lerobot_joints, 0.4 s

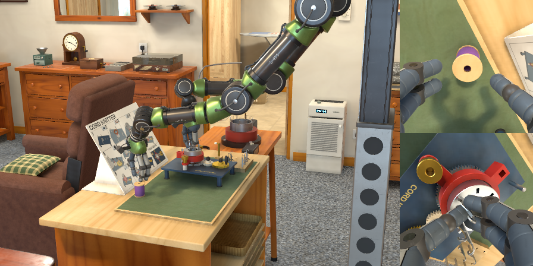R joints -25 31 61 20 -106 73, 582 9 150, 14 -27 -95, 72 -63 29, 0, tips 0 -6 145, 12 6 146, -12 4 145. L joints 6 33 48 30 -54 127, 700 249 94, -3 2 -100, 82 -57 -3, 52, tips 0 35 146, 12 -34 147, -12 -34 147. Torso joints 804. Base. Camera -162 1936 795, 33 -90 -28, -94 -34 -1
{"right_j1.pos": -25.3, "right_j2.pos": 31.5, "right_j3.pos": 61.4, "right_j4.pos": 20.0, "right_j5.pos": -105.9, "right_j6.pos": 73.2, "right_grip.pos": 0, "right_thumb_x.pos": 0.0, "right_thumb_y.pos": -5.8, "right_thumb_z.pos": 145.0, "right_index_x.pos": 11.5, "right_index_y.pos": 5.9, "right_index_z.pos": 146.0, "right_middle_x.pos": -11.5, "right_middle_y.pos": 4.0, "right_middle_z.pos": 145.5, "left_j1.pos": 6.4, "left_j2.pos": 32.9, "left_j3.pos": 48.3, "left_j4.pos": 30.1, "left_j5.pos": -54.4, "left_j6.pos": 126.8, "left_grip.pos": 41, "left_thumb_x.pos": 0.0, "left_thumb_y.pos": 34.7, "left_thumb_z.pos": 145.7, "left_index_x.pos": 11.5, "left_index_y.pos": -33.9, "left_index_z.pos": 146.8, "left_middle_x.pos": -11.5, "left_middle_y.pos": -34.0, "left_middle_z.pos": 146.6, "t1.pos": 803.6, "forward.pos": 0.0, "left.pos": 0.0, "turn_left.pos": 0.0}

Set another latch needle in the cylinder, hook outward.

{"right_j1.pos": -25.3, "right_j2.pos": 31.3, "right_j3.pos": 61.6, "right_j4.pos": 20.1, "right_j5.pos": -106.0, "right_j6.pos": 73.0, "right_grip.pos": 0, "right_thumb_x.pos": 0.0, "right_thumb_y.pos": -8.0, "right_thumb_z.pos": 145.1, "right_index_x.pos": 11.5, "right_index_y.pos": 8.5, "right_index_z.pos": 146.2, "right_middle_x.pos": -11.5, "right_middle_y.pos": 6.2, "right_middle_z.pos": 145.4, "left_j1.pos": 6.4, "left_j2.pos": 32.9, "left_j3.pos": 48.3, "left_j4.pos": 30.1, "left_j5.pos": -54.4, "left_j6.pos": 126.8, "left_grip.pos": 41, "left_thumb_x.pos": 0.0, "left_thumb_y.pos": 35.0, "left_thumb_z.pos": 145.7, "left_index_x.pos": 11.5, "left_index_y.pos": -33.9, "left_index_z.pos": 146.8, "left_middle_x.pos": -11.5, "left_middle_y.pos": -34.2, "left_middle_z.pos": 146.5, "t1.pos": 803.6, "forward.pos": 0.0, "left.pos": 0.1, "turn_left.pos": 0.0}
